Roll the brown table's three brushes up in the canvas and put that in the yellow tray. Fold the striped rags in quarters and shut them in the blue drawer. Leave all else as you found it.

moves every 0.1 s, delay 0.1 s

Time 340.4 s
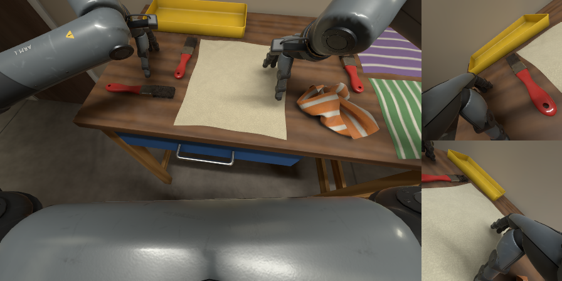C563 R544578336500600499498501600096t517487622i529606624m506607625r482607621e623549273 L455583361499600500501500400096t517513622i529394624m506393625r482393621e384555282 E499563

hold
E490496
E466486
E433472
E402459
E382451
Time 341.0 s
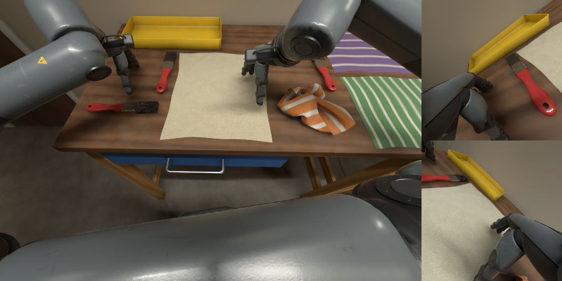C558 R520579341501600499475501597096t517487622i529606624m506607625r482607621e611550298 L427584345499600500524500403096t517513622i529394624m506393625r482393621e377557253 E485558

E380450
E395456
E426469
hold
hold
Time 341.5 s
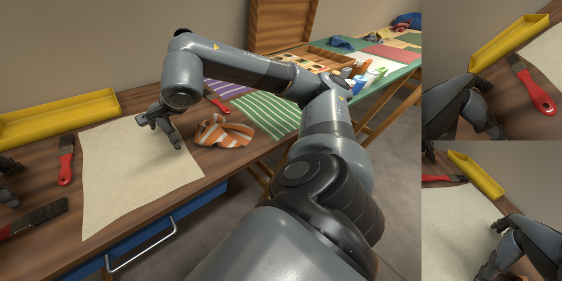C546 R465583334501600500431501573096t517487622i529606624m506607625r482607621e565554341 L382588293500600499568500427096t517513622i529394624m506393625r482393621e383560187 E456546

hold
hold
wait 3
R500499500 L500499500
R500495500e500495500 L500495500e500495500
R500489500e500489500 L500489500e500489500
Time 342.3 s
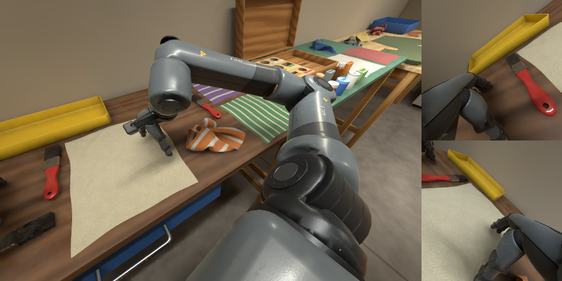C545 R463583333501600500430501571096t517487622i529606624m506607625r482607621e563554342 L381588290500600499570500428096t517513622i529394624m506393625r482393621e384560185 E455545

R500484500e500483500 L500484500e500483500
R500480500e500480500 L500480499e500481500
R500475500e499479500 L500475500e500479501
R500474500e499478500 L500474500e500478501
R500476500e500478500 L500476500e500477500
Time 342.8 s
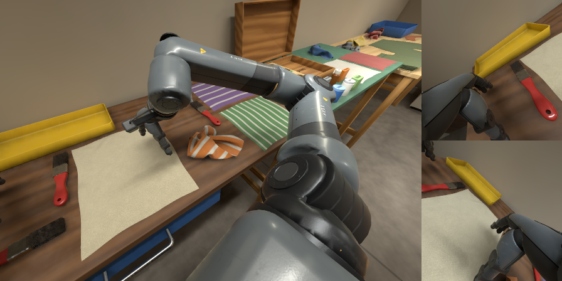C545 R463582334501600500430501571096t517487622i529606624m506607625r482607621e563554342 L381587290500600499570500428096t517513622i529394624m506393625r482393621e384560185 E455545

R500477499e500478500 L501477500e500477500
R500478499e500478500 L500478500e500477500
R500479500e501478500 L500479500e500478500
R500479500e501478500 L500479500e500479500
R500479500e500478500 L500478500e500479500
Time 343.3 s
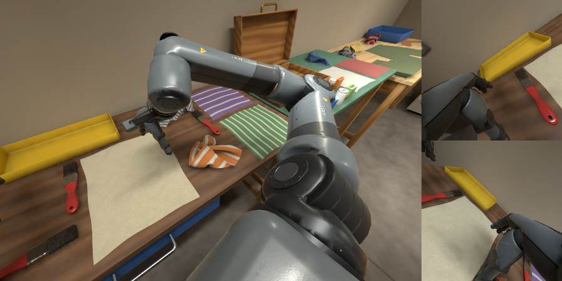C545 R463582334501600500430501571096t517487622i529606624m506607625r482607621e563554342 L381587290500600499570500428096t517513622i529394624m506393625r482393621e384560185 E455545

R500479500e500479500 L500479500e500479500
R500479500e500479500 L500479500e500479500
R500479500e500479500 L500479500e500479500
R500480500e500480500 L500480500e500479499
R500480500e500480500 L500480500e500480499
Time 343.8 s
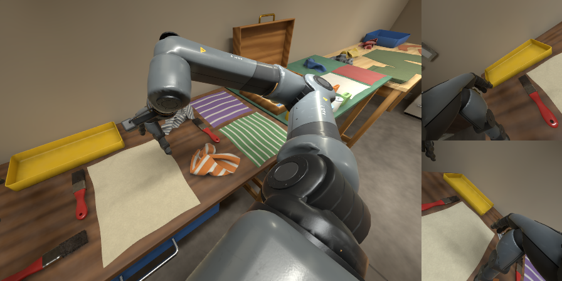C545 R463582334501600500430501571096t517487622i529606624m506607625r482607621e563554342 L381587290500600499570500428096t517513622i529394624m506393625r482393621e384560185 E455545

R500480500e500480500 L500479500e500480500
R500479500e500480500 L500480499e500480500
R500481500e500481500 L500481499e500481500
R501483500e501482500 L500483500e500483500
R501485500e501484500 L500485500e501484500
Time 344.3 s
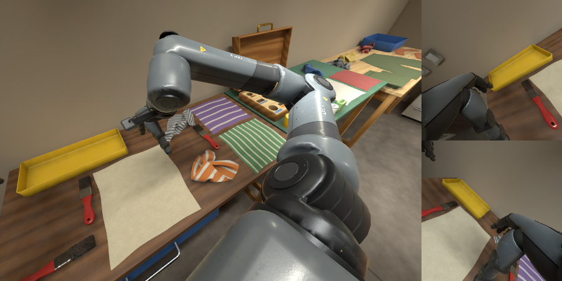C545 R463581334501600500430501571096t517487622i529606624m506607625r482607621e563553342 L381586290500600499570500428096t517513622i529394624m506393625r482393621e384560185 E455545

R500489500e501485499 L500489500e501485499
L501494500e500490499
R500499499 Le500498500
L500500500
hold
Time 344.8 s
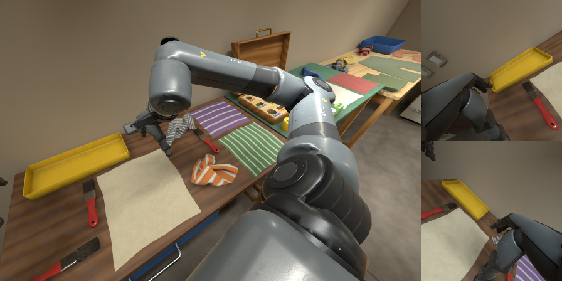C545 R463584333501600500430501571096t517487622i529606623m506607625r482607621e563555342 L381588290500600499570500428096t517513622i529394623m506393625r482393621e384561185 E455545

hold
hold
B494500493
B480500477
R503499499 L502498499 B465501459
L507496497 B457502448
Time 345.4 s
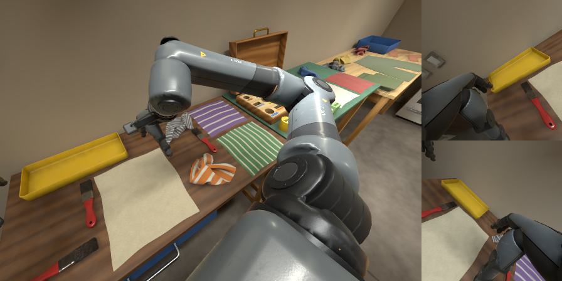C545 R463584333502600499430502571096t517487622i529606623m506607625r482607621e570554338 L382589290501600499570499428096t517513622i529394623m506393625r482393621e387561184 E455545

L508495497 B459502451
B470501466
B486500487
R489503503 L490506502
hold
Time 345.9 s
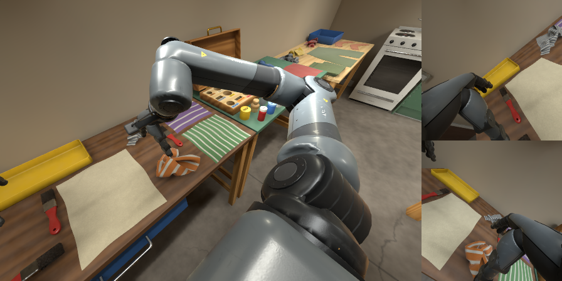C545 R462583334500600500430500571096t517487622i529606623m506607625r482607621e561555343 L381588291499600500570500428096t517513622i529394623m506393625r482393621e382561186 E455545

hold
hold
R505498498
hold
hold
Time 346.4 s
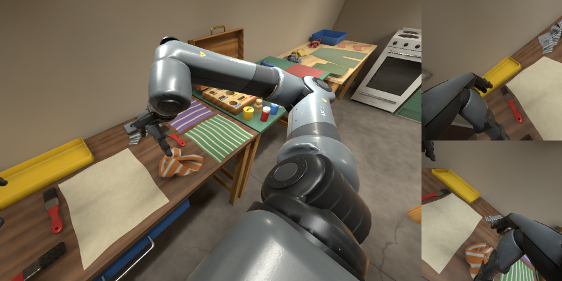C545 R462583334501600500430500571096t517487622i529606623m506607625r482607621e562555343 L381588290499600499570500428096t517513622i529394623m506393625r482393621e383561185 E455545

hold
hold
E498498
E481489
E452473
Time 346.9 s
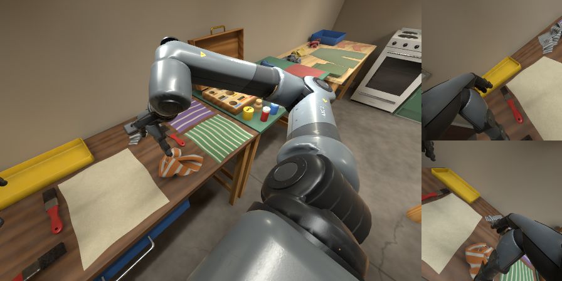C545 R462584333501600500429501571096t517487622i529606623m506607625r482607621e562555343 L381588290500600499570500429096t517513622i529394623m506393625r482393621e384561184 E455545

E420454
E397441
E393439
E409448
E441466
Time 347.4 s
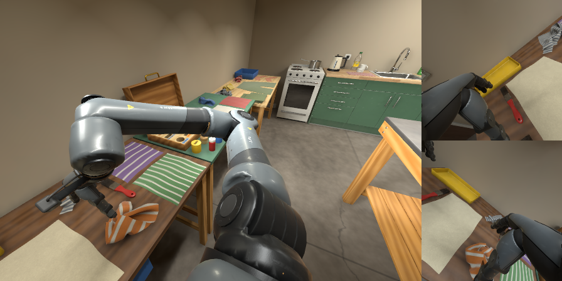C530 R421589304501600500406501533096t517487622i529606623m506607625r482607621e507560356 L367594229500600499594500467096t517513622i529394623m506393625r482393621e416566136 E429530

hold
hold
hold
hold
hold
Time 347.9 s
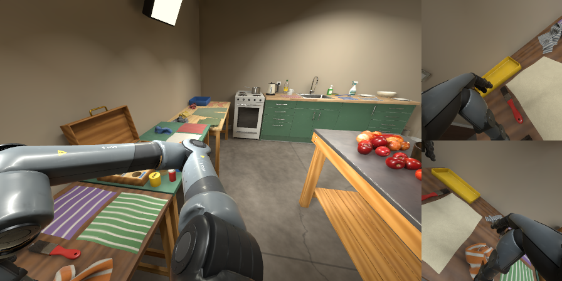C525 R411591291501600500402501518096t517487622i529606623m506607625r482607621e488562355 L368596208500600499598500481096t517513622i529394623m506393625r482393621e431568124 E420525

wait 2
E508500
E525500
E548500
E572500
E596500
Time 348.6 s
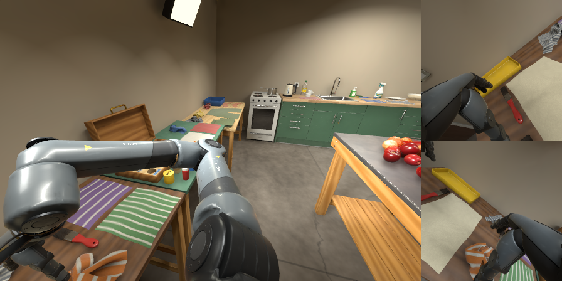C525 R423591305501600500406501535096t517487622i529606623m506607625r482607621e510562356 L367596231500600499594500465096t517513622i529394623m506393625r482393621e415568137 E430525

E618500
E637500
E653500
E665500
E674500
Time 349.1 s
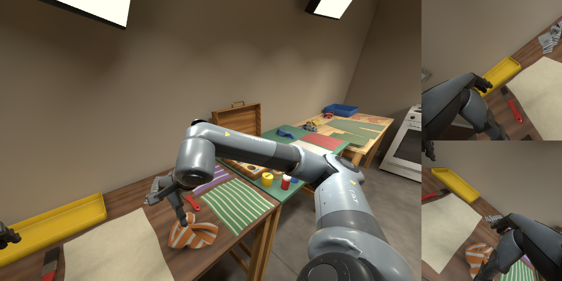C525 R495591337501600500454501589096t517487622i529606623m506607625r482607621e594562316 L404596321500600499545500411096t517513622i529394623m506393625r482393621e376568219 E472525

E679500
E679500
E675500
E667500
E655500
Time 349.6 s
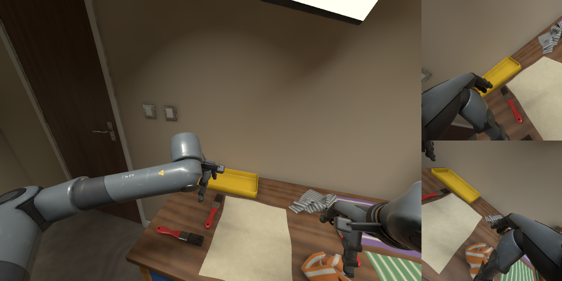C525 R587591295500600499547501588096t517487622i529606623m506607625r482607621e625562201 L522596360499600500452500412096t517513622i529394623m506393625r482393621e422568326 E528525

E640500
E621500
E599500
E575500
E550500
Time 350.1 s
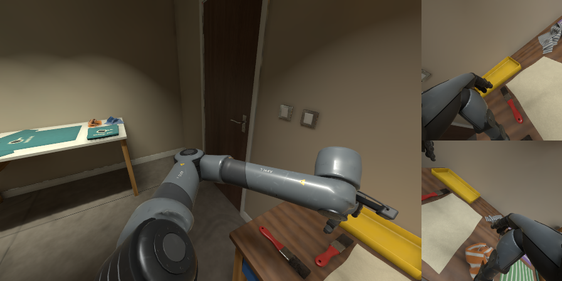C525 R610591229500600499591501542096t517487622i529606623m506607625r482607621e584562132 L597596321499600500409500458096t517513622i529394623m506393625r482393621e497568353 E565525

hold
hold
hold
hold
hold
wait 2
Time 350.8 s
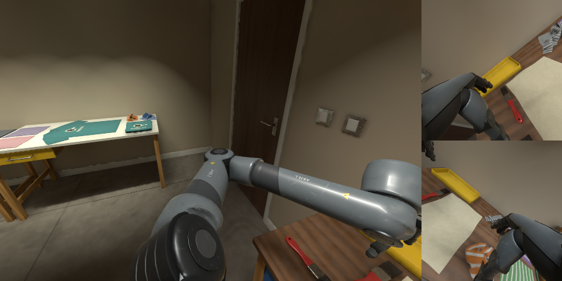C525 R609591219499600499594501533096t517487622i529606623m506607625r482607621e575562124 L605596311499600501406500467096t517513622i529394623m506393625r482393621e508568353 E570525

E494502
E475510
E445521
E412534
E383545
E362553
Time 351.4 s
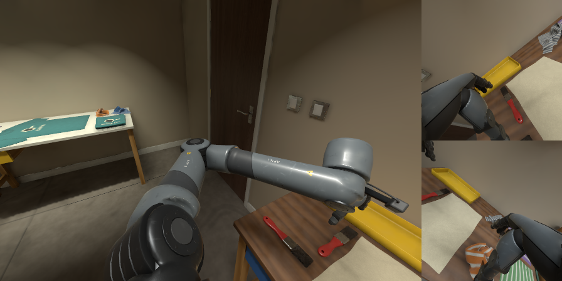C531 R608589247500600499583501556096t517487622i529606623m506607625r482607621e599560147 L581594335499600500417500444096t517513622i529394623m506393625r482393621e476566351 E555531

E352557
E354556
E367551
E391542
E424530
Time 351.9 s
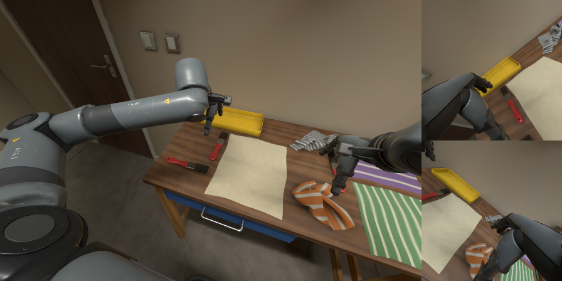C548 R565583319500600499521501598096t517487622i529606623m506607625r482607621e628554240 L484588364499600500479500402096t517513622i529394623m506393625r482393621e398560303 E512547

hold
hold
hold
hold
hold
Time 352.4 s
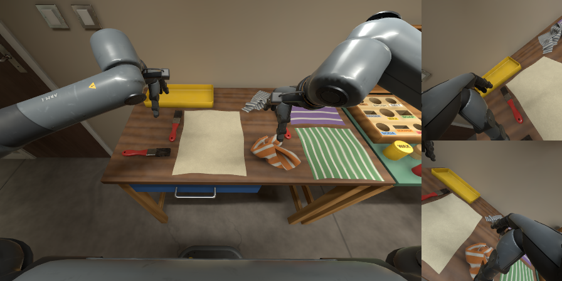C552 R546581332500600499501501600096t517487622i529606623m506607625r482607621e624552267 L458586359499600500499500400096t517513622i529394623m506393625r482393621e386559282 E500552

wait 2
R505501505500504500500t500504501i500496501m500496500r500496500 L497502498t500496501i500504501m500504500r500505500
R510502511500508500500t500509502i499491501m500490500r501490500 L493505495t500491502i499509501m500510500r501510500
R514504517500512500500t500510501i499489501m500488500r501488500 L490508493t500490501i499511501m500512500r501512500
R517506521500514500500t500512501i499488500m500488500r501489500 L487510492t500488500i499512500m500512500r501512500
R518507523500516500500t500512500i499488500m500488500r501488500 L486511491t500489500i499512500m500512500r501512500
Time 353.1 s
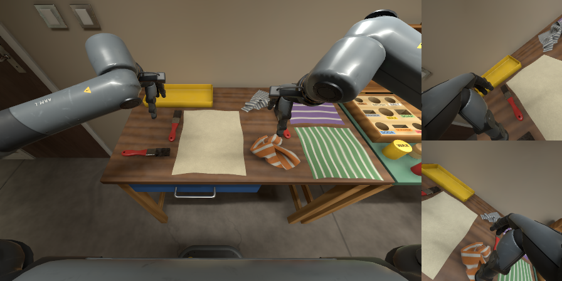C552 R551583337500600499515501599082t517497624i528595625m506596625r483596621e623553269 L455589357499600500499500400082t517503624i528405625m506404625r483404621e382558277 E500552

R518508523500516500500t500511500i499489500m500488500r501488500 L487511491t500495500i500501500m500502500r501506500
R518509523501516500500t500510500i500495500m500495500r500495500 L488511492t500491500i500505500m500504500r501506500
R518510523501516499500t500504500i500496500m500495500r500495500 L489512493500499500500t500497500i500502500r500502500
R516512522500516499500t500503500i500497500 L490512493t500496500i500504500m500505500r500502500
R516512522500516500500i500498500m500499500 L490512493t500494500i500502500m500502500r500501500
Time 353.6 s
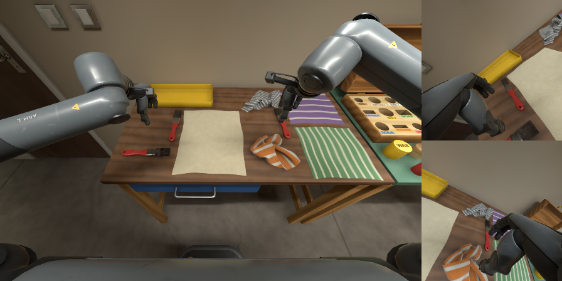C552 R561588350500600499544501590056t517511624i527583625m506583625r484583621e620556275 L448595352499600500499500400062t517492624i527414625m506413625r484415621e378556269 E500552

R516513522500516500500t500509499i500494499m500497499 L490513494t500485499i499507500m500504500
R515513522501515499500t499500500i500499500m500499500 L491513494t500498500i500501500m500501500
R514514522501515499500t500499500i500501500 L492514494t500505500m500501500
R514515521500516500500 L493514495
R514516521500516500500t500499500 L493514496
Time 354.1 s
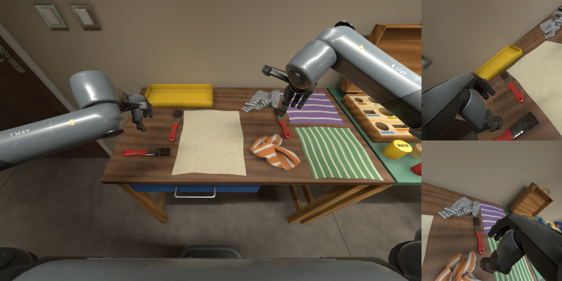C552 R570595362500600499569500573051t517513624i527580625m506581625r484581621e614561282 L443602349500600500499500400055t517487624i527417625m506416625r484416621e376555262 E500552

R513516522501516500500e488502515 L494514496
R512516522501516499500e488497516 L495515496500499499500
R512516521501515499500e487494517 L495515497
R512517521500515500500e486497516 L495516497
R511518521500516500500e483496518 L496515497
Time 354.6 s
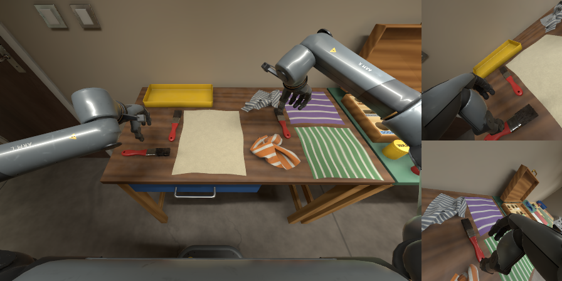C552 R577604374500600500587500549052t517513624i527581625m506581625r484581621e607560291 L440610347500600500500500400057t517490624i527416625m506416625r484416621e375556259 E500552

R511520521500516500500e481499518 L496516497
R511522521501516500500e480501517 L496518497
R510524520501516499500e477504517 L497518498
R509524521501515499500e473506518 L497517498
R509527521500515500500e468506519 L498518498
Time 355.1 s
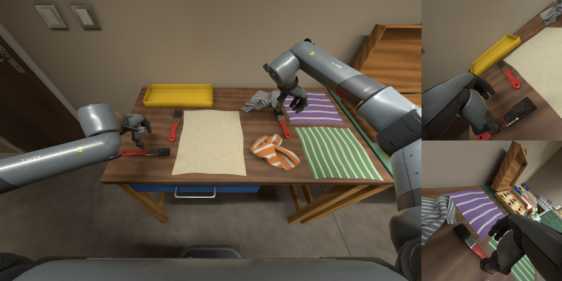C552 R584617387500600500599500517052t517513624i527581625m506581625r484581621e595561301 L438621345500600500500500400058t517490624i527416625m506416625r484416621e375559257 E500552

R509527519500515500500e464502520 L499518498
R506521515501512500500 L499514499500499501500
R504513510501508499500 L499509499
R503507504500504499500 L500504499
R501502501
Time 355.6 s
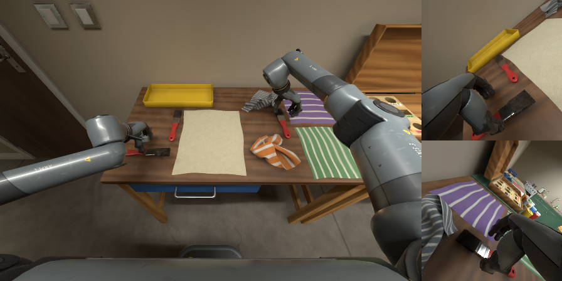C552 R587627394500600500600500498052t517513624i527581625m506581625r484581621e580562309 L438627345500600500501500400058t517490624i527416625m506416625r484416621e375563256 E500552

L500500500
hold
L500501500
R501504500 L501504499
R501508499 L501508498
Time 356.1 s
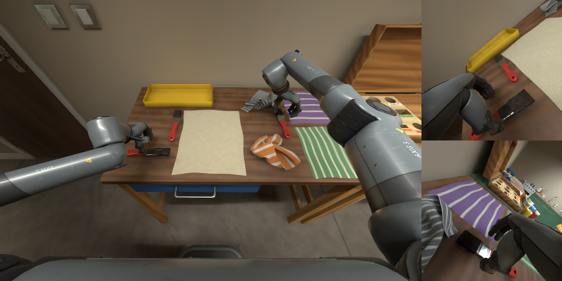C552 R587628394500600500600500497052t517513624i527581625m506581625r484581621e579562309 L438628345500600500501500400058t517490624i527416625m506416625r484416621e375564256 E500552

R501512498500499500500 L502511498
R501514499 L503513498
R500513499 L502513498
R500511499500499501500 L500511499
R500509500 L500510499
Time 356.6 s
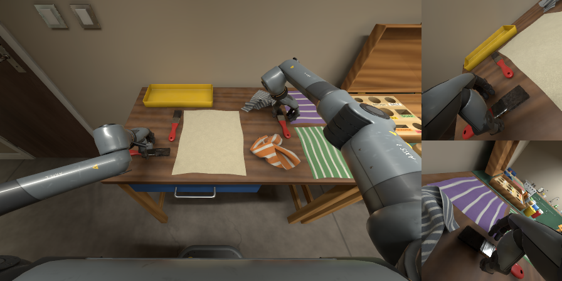C552 R588635394500600500600500499052t517513624i527581625m506581625r484581621e578565309 L439634344500600500501500400058t517490624i527416625m506416625r484416621e376568256 E500552

R500508500 L500509500e501503501
R500507500 L500508500e501501502
R500507500 L500506500e501502501
L500504500
R500505499 L500502500
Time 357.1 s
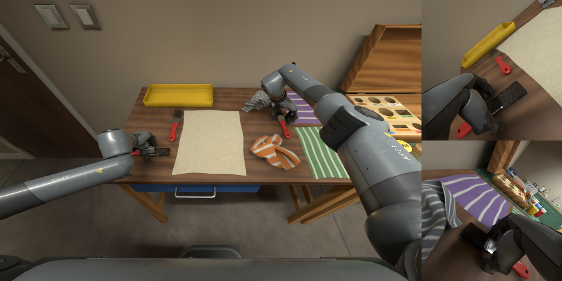C552 R588637394500600500600500499052t517513624i527581625m506581624r484581621e577566309 L439638344500600500501500400058t517490624i527416625m506416625r484416621e377570257 E500552

R500505500
hold
L501502501t500501500
hold
Rt500503500i500497500m500497500r500497500 Lt500497500i500502500m500503500r500503500
R500502500t500505500i500495500m500495500r500495500 L500501500t500495500i500505500m500505500r500505500
R500500500r500495500 L500500500
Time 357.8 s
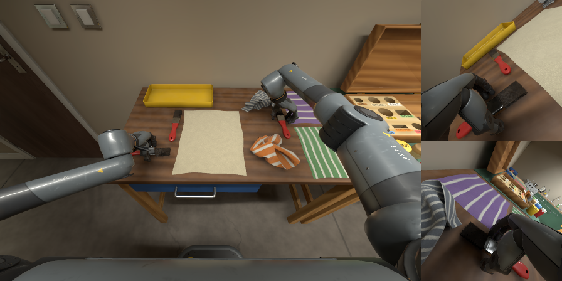C552 R588637394499600500600501499051t517513624i527580625m506580624r484580621e577566309 L439638344500600500501500400057t517490623i527417625m506417625r484417621e377570257 E500552

R500499500500500499500t500505500i500495500m500495500r500495500 L500499501t500495500i500505500m500505500r500505500
Rt500504500i500495500m500495500r500495500 Lt500496500i500505500m500505500r500505500
Rt500504500i500495500m500495500r500495500 Lt500496500i500505500m500505500r500505500
Rt500504500i500495500m500495500r500495500 Lt500496500i499505500m500505500r500505500
Rt500504500i500495500m500495500r500495500 Lt500496500i499506500m500505500r500505500
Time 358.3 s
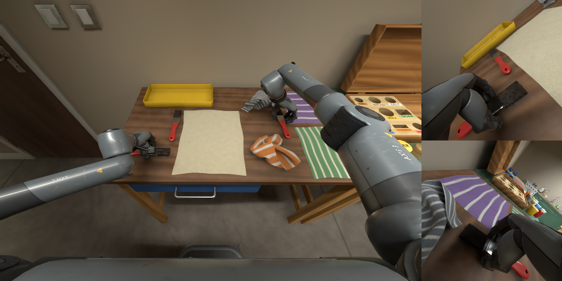C552 R588637394500600500600500499036t517519624i526572625m506572624r485572621e577566309 L439638344500600500501500400042t517483624i526425625m506425625r485425621e377570256 E500552

R500500500t500505500i500495500m500495500r500495500 Lt500496500i499506500m500505500r500505500
Rt500501500i500499500m500499500r500495500 Lt500496500i499506500m500505500r500505500
Rt501507498i500498499m500499499 Lt500496500i499506500m500505500r500505500
Rt501513497i500495498m500498498r500498499 Lt500497499i500503499m500500499r501506500
Rt501517496i499492498m500496498r500497499 Lt501491498i500505498m500501499
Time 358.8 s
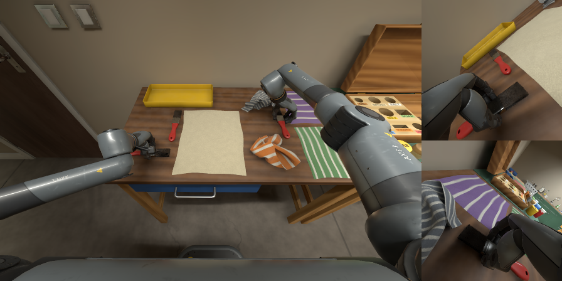C552 R588637394500600500600500499032t517521623i526569624m506570624r486566621e577566309 L439638344500600500501500400032t517480624i525432625m506431625r486433621e377570256 E500552

Lt501484497i499507498m500503499
Ri499491498m500495499r500498499 Lt501484497i499508498m500504499r500503499
Lt501484497i499509498m500505499
Li499510498
R500499500
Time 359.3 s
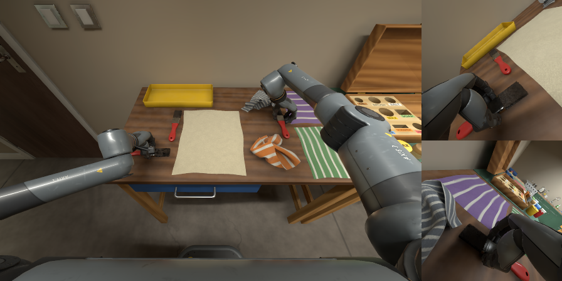C552 R588637394500600500600500499031t517522623i526569624m506569624r486566621e577566309 L439638344500600500501500400031t517478623i525432625m506431625r486436621e377570256 E500552

R500494499 L500495500
R500489499 L500489499
R501486499 L500487499
R500486499 L500487499
R500486499 L500486500
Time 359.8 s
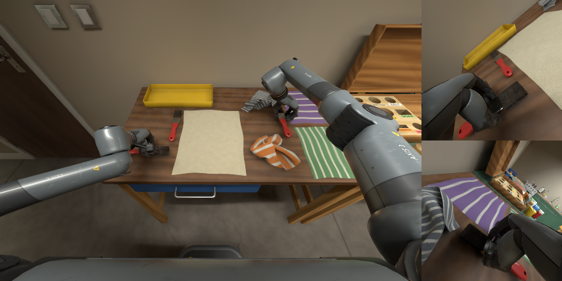C552 R588632393500600500600500499031t516522623i526569624m506570624r486565620e580564308 L439633344500600500501500400031t516478623i525432625m506431625r486437621e376567256 E500552

R500488499 L500487501
R500492499 L500493500
hold
hold
R500500500r500500501 L500499500
R500499500 L501499500
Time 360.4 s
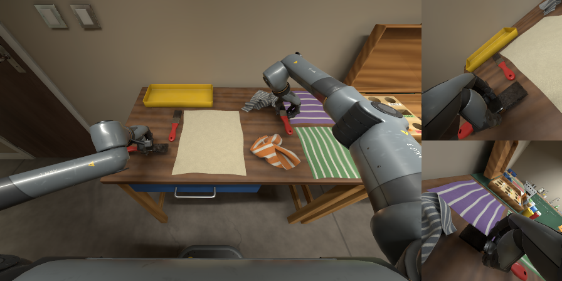C552 R588628393500600500600500499031t516522623i526569624m506570625r486566621e582562308 L439630344500600500501500400031t516478623i525432625m506431625r486437621e375565256 E500552

R499494498500497500500 L508498502
R498487495500492500500r500498499 L516497503
R498482491500488501500 L525495505
R498478489500486501500 L531494506500501500500
R497479489500485500500 L534495507
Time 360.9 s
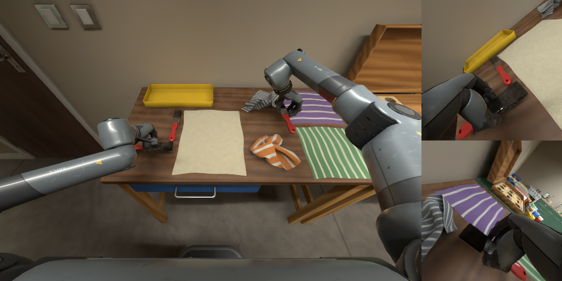C552 R587622390500600500599500513031t516522623i526569624m506570625r486565621e593560303 L447628346500600500501500400031t516478623i525432625m506431625r486437621e379572263 E500552

R495482489499484500500 L534497507t503484496m500505498r500501500
R494489489499484500500 L535498507
R495493490499484501500 L536499507e522517526
R496496491498484501500 L538500508e524515527
R495496491498485502500 L539501508e526515526
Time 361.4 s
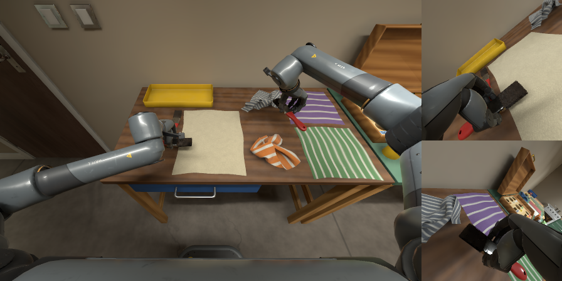C552 R584615385500600499591500542031t516522623i526569624m506570625r486565621e604556295 L466627350500600500500500400030t517478623i525432625m506431625r486437621e391583277 E500552

R495497491498485502500 L539502508e528514525
R495496492498484501500 L538501508
R494496492498484501500 L537501507
R493497491498485501500 L535502507500501500500
R494498491499485501500 L532502506
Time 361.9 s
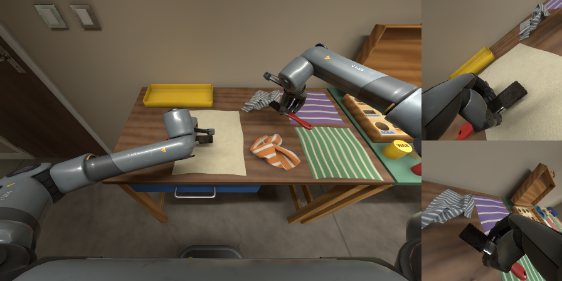C552 R581614380498600495574504567031t516522623i526569624m506570625r486565621e610554289 L487628354500600500500500400030t517478623i525432625m506431625r486437621e408589290 E500552

R494498492499484502500e509501489 L528502505t501484497i499510497
R494497492498484502500 L524502504
R493498492498485501500 L520503502
R493498492498485501500 L517504502
R492499492498484501500 L514506502
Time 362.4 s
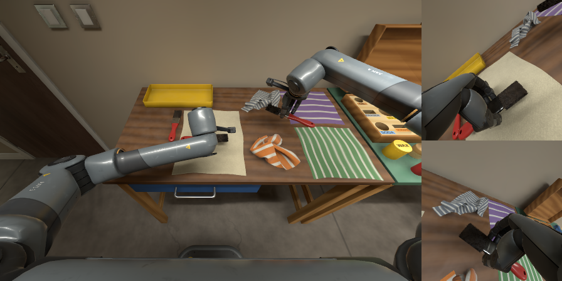C552 R577613375498600492551508585031t516522623i526569624m506570625r486565621e615553283 L501630357500600500500500400030t517478623i525432625m506431625r486437621e419591295 E500552

R493498493499484501500 L513508501
R493499493498485502500 L511508500e508501503
R493499493498485502500 L507508500e504500502
R492499494499484501500 L503508500
R492499494499484501500t503515497m500494498r500499500 L500507500
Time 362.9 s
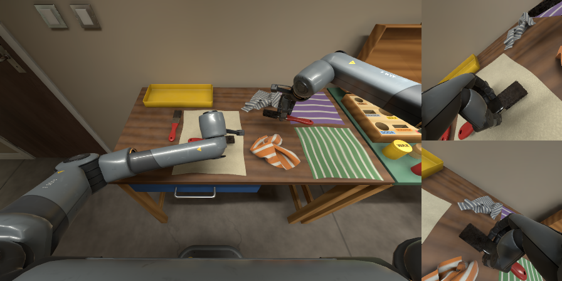C552 R573612371498599489523511597031t516522623i526569624m506570625r486565621e617552279 L506635357500600500499500400030t517478623i525432625m506431625r486437621e423592296 E500552

R492499494498485501500 L500506500
R493499495498488501500 L500505500
R496500497499492501500 L500503500
R498500499
R499499500500499500500
